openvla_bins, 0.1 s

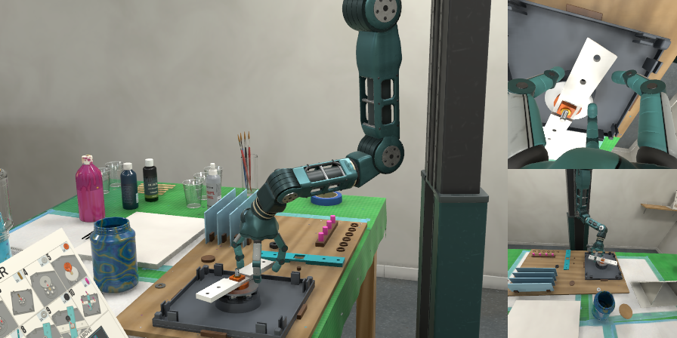R 13 246 1674, 0 95 31, 81 18 -56, 77, tips 0 -56 153, 37 21 152, -36 21 152. Base. Camera 753, -3 -97 -25

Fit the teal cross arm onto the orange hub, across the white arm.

128 117 130 128 136 129 138 128 129 128 128 128 128 128 128 128 128 128 128
